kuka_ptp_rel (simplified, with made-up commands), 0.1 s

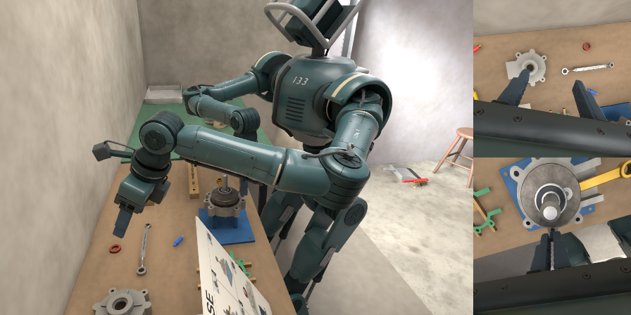R joints 80 -4 -87 100 -99 95 120, 304 109 132, -1 0 -100, -30 -96 0, 6. L joints 82 45 -69 79 -99 78 -1, 614 254 221, 35 -22 -91, -53 -85 0, 68. Torso joints 417. Base. Camera 606 782 598, -34 -83 -44, -93 37 2

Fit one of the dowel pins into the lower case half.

R: PTP_REL {A1 -0.31, A2 0.10, A3 -0.39, A4 0.00, A5 -0.37, A6 -0.32, A7 -0.05}
R: GRIP(0.1)
